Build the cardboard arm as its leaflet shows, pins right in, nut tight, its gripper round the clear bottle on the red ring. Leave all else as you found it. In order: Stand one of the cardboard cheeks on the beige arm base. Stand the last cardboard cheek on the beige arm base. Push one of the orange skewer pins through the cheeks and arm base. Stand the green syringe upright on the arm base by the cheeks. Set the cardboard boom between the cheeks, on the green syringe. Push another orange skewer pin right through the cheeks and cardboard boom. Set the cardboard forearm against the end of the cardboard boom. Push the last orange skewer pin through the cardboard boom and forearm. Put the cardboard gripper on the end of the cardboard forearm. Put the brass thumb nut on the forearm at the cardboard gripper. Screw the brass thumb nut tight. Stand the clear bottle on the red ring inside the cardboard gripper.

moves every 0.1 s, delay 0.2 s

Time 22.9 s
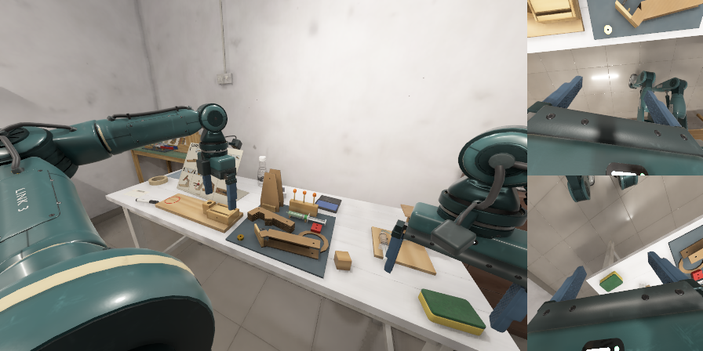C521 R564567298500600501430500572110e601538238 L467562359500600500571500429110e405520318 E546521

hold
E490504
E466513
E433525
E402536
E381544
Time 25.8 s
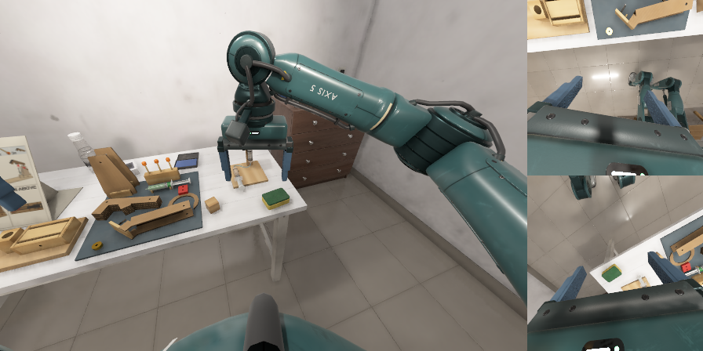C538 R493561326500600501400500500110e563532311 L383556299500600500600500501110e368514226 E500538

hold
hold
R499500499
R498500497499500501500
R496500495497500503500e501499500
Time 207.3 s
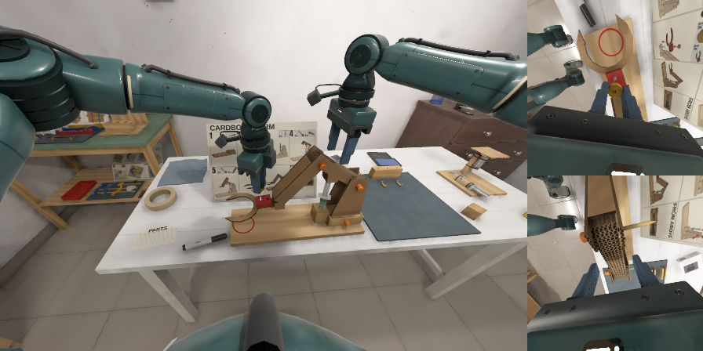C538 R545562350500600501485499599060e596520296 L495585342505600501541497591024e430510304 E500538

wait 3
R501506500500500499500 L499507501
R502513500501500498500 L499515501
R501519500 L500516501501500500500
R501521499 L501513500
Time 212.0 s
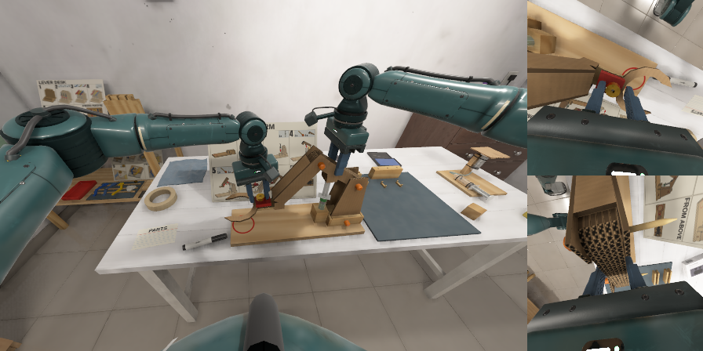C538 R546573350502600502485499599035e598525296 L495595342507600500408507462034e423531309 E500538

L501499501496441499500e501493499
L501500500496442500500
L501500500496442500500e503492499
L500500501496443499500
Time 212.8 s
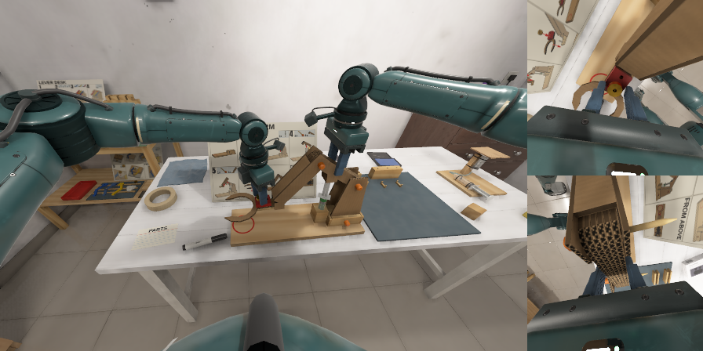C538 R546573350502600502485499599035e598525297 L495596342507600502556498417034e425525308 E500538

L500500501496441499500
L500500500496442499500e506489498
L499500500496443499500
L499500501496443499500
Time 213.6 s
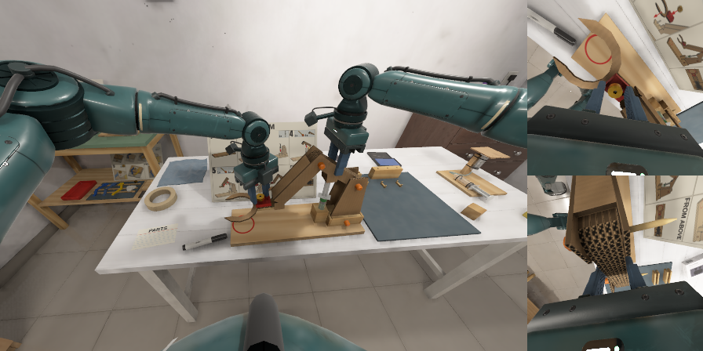C538 R546573350502600501485499599035e598525296 L495595342505600502570495571034e429517307 E500538

L499500499496446499500e508489497
L500500500497466500500
L500500500499489500500
hold
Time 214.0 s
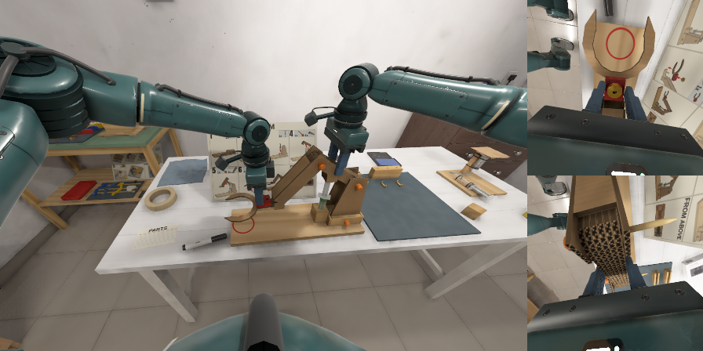C538 R546573350502600502485499599035e598525297 L495595342505600501490499599034e432513305 E500538

hold
L500499500502525500466
L500500500504549501500
L500501500504558501500e494510503
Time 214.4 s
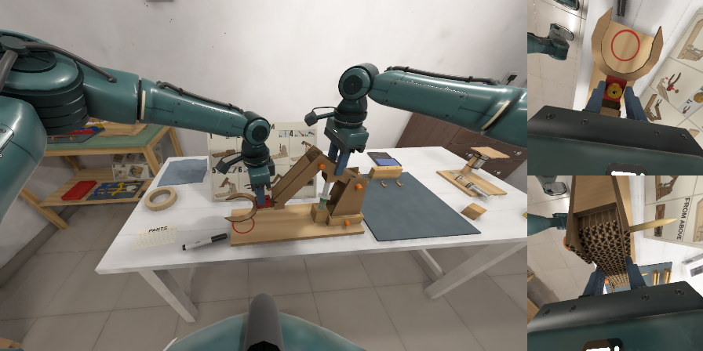C538 R546573350502600502485499599035e598525297 L495595342505600501480500598034e432512305 E500538

L500500501504558501500
L500500500504557501500
L500501500504557501500e494509502
L500501500504558500500
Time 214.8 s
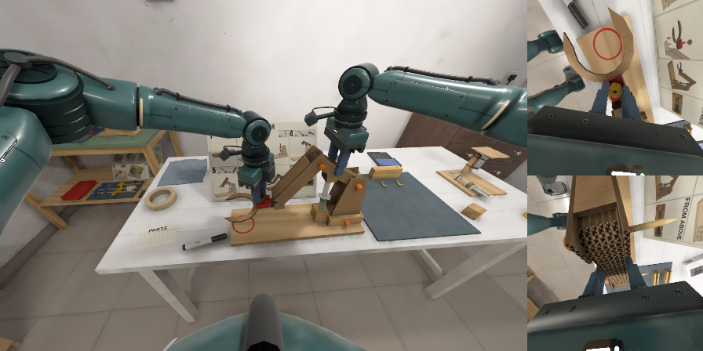C538 R546573350502600502485499599035e598525297 L495595342505600502557495582022e429516307 E500538

L500500500504558500500e494509502
L500500499504558500500
L500500499504557500500e495507501
L500500499504558500500
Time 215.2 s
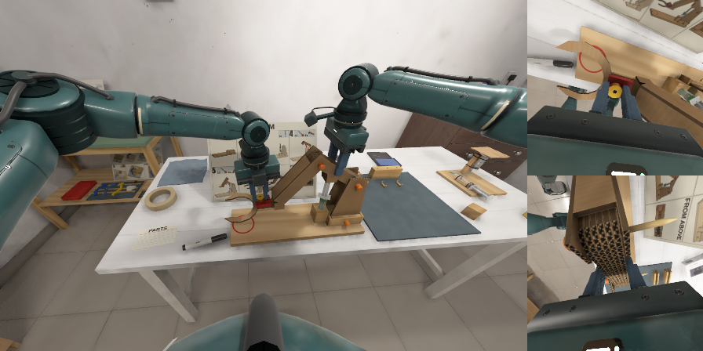C538 R546573350502600502485499599035e598525297 L495595342506600502599494508022e427521308 E500538

L499500500504558501500
L499501500505558500500e496507501
L499501500504557500500
L498501499504558501500
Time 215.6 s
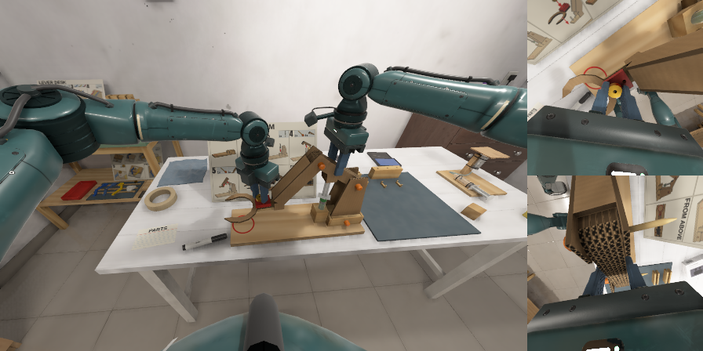C538 R546573350502600501485499599035e598525297 L495595342507600502569497428022e425525308 E500538

L498501500504557501500e498507501
L498501500504557501500
L498501500505558501500e497505500
L498502500504557500500
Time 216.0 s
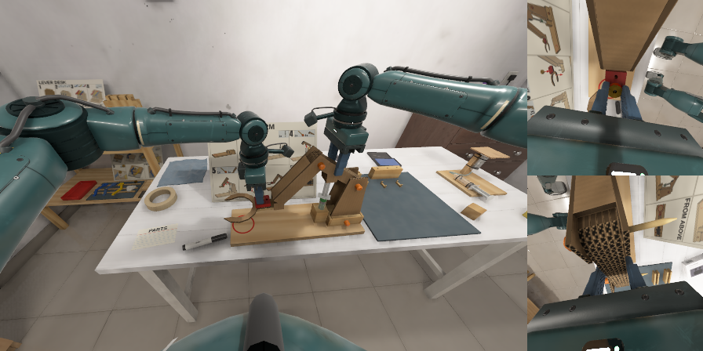C538 R546573350502600501485499599035e598525297 L495595342508600501490502401022e424528309 E500538

L498502500504557500500e498504500
L497502500505557501500
L497501501505557501500
L498502501504557500500e500505501
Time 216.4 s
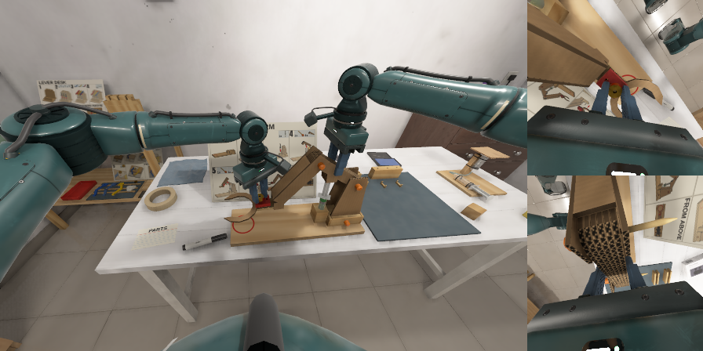C538 R546573350502600502485499599035e598525297 L495595342508600499417506445022e423531309 E500538

L498502501504558500500
L498501501504558500500
L498501501504549500515e498504500
L498501500501508500512
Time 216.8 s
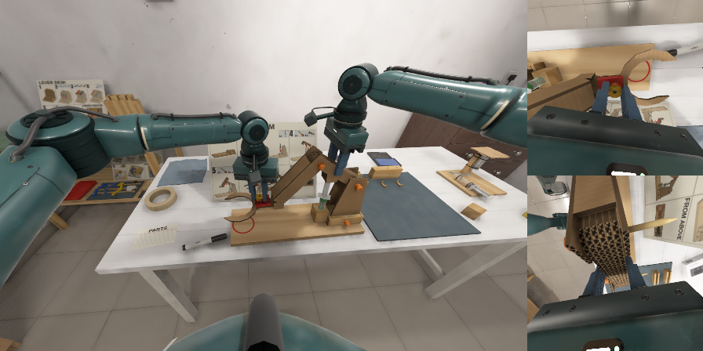C538 R546573350502600502485499599035e598525297 L495595342506600499405506530022e424533309 E500538

L499501500498465499500e500496500
L501500500497446499500
L501499499496442499500e499494499
L501500499496442499500
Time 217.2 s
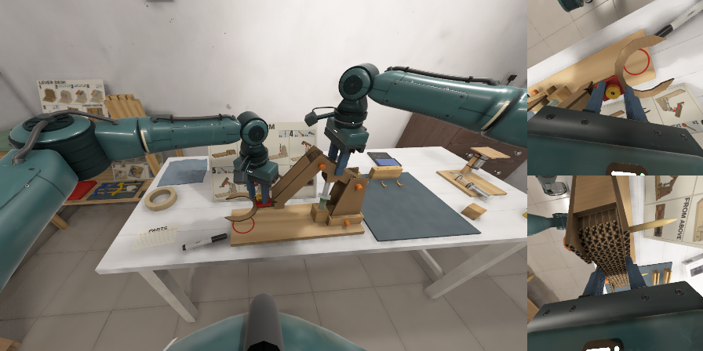C538 R546573350502600502485499599035e598525296 L494596342506600500410505544034e423534309 E500538

L501500500496441500500
L501500500496442499500e500494499
L501500500496443499500
L500499500496442499500e501492499
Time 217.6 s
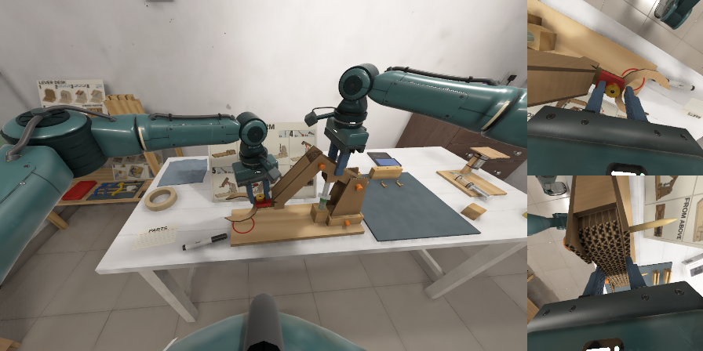C538 R546573350502600502485499599035e598525297 L495596342507600500410506457034e423532309 E500538

L501499500496442499500
L501500500496442500500
L501501500495443499500e502493499
L500500501496442499500
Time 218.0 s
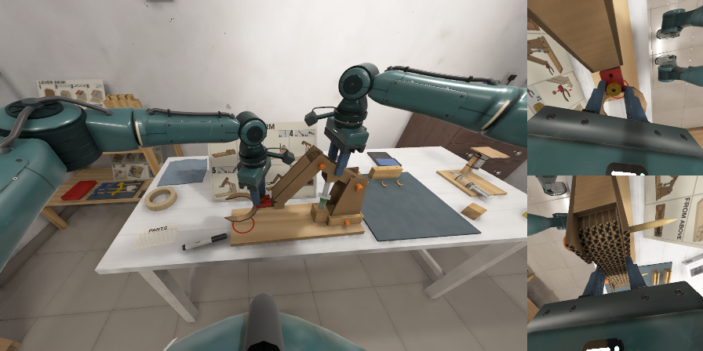C538 R546573350502600502485499599035e598525296 L495595342508600502476504403034e423528309 E500538

L500499501496442500500
L500500500496442499500e504491499
L500500501496442499500
L500500501496442499500e505491499
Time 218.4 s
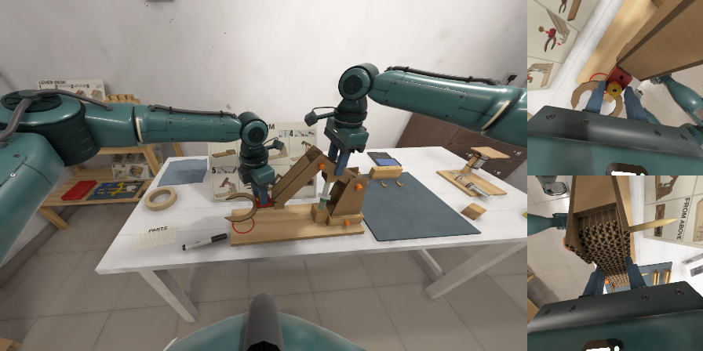C538 R546573350502600502485499599035e598525297 L495595342507600502560498420034e424526308 E500538

L500500500496442499500
L499499500496442499500e505490498
L499500500496443499500
L499500501496443499500e506490498
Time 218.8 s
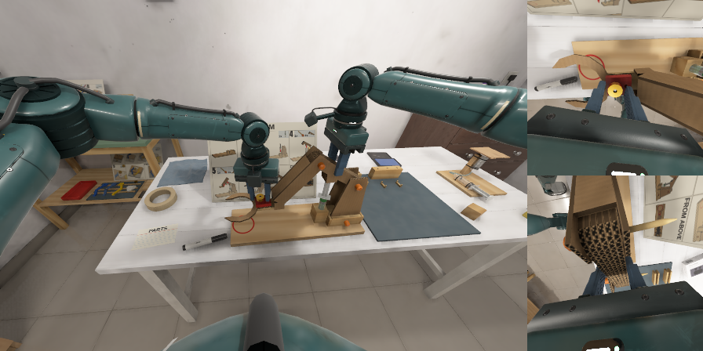C538 R546573350502600502485499599035e598525297 L495596342506600503600494496034e426522308 E500538

L500500500496442499500
L500500500496442499500
L499500500495443499500e506490497
L499500500496443499500
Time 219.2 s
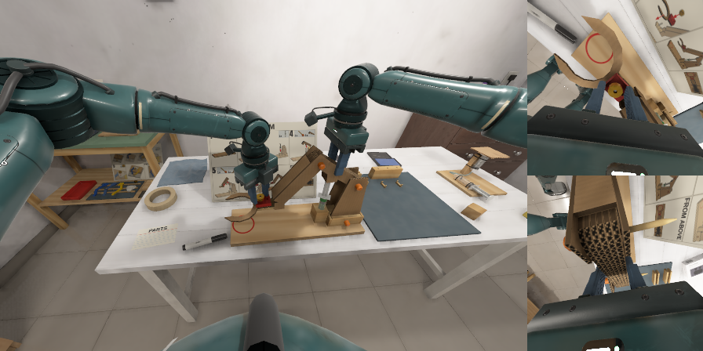C538 R546573350502600502485499599035e598525296 L495595342505600503566495575034e429517307 E500538

L500500499496447500500
L500500500498467500500
L500500501500488500500
hold
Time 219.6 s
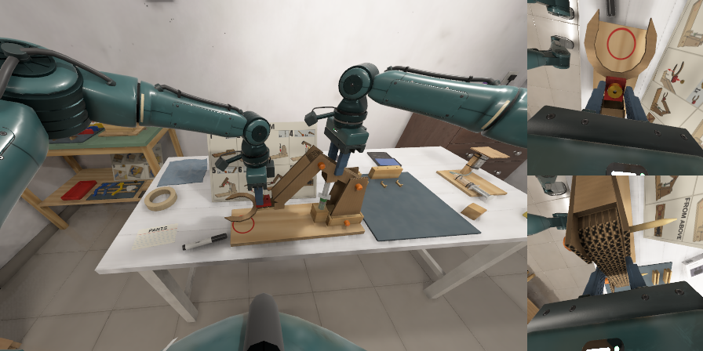C538 R546573350502600502485499599035e598525297 L495595342505600501487500599034e431513306 E500538

hold
L500500500501525500466e498503501
L500500500503550500500
L500500500504558501500
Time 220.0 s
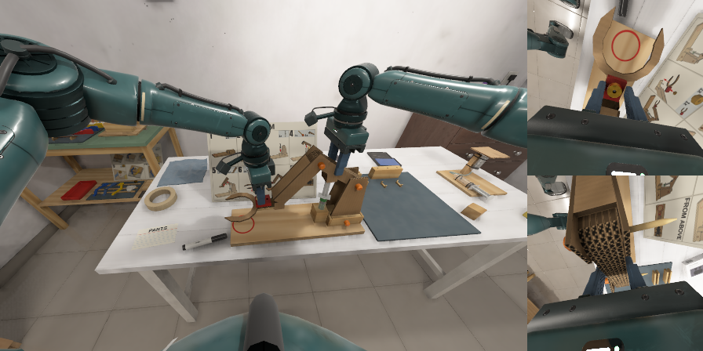C538 R546573350502600502485499599035e598525296 L495595342505600501476500597034e432513305 E500538

L500500500504558501500e493509502
L501500500504559500500
L500500500504559500500e494509502
L500500500504558500500
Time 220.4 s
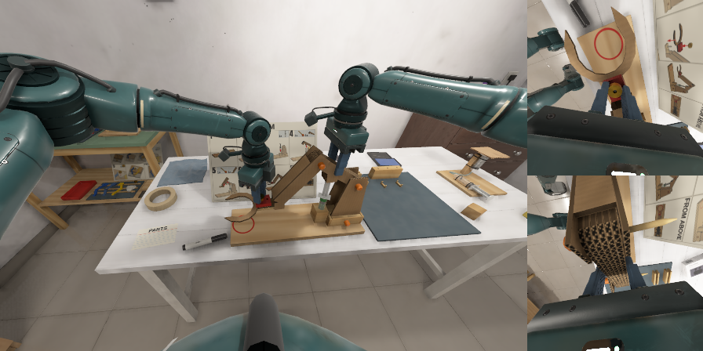C538 R546573350502600502485499599035e598525296 L495595342505600502554496584023e429517307 E500538

L500500500505558500500
L500501499504557500500e496508502
L500500499504558501500
L500500500504558501500
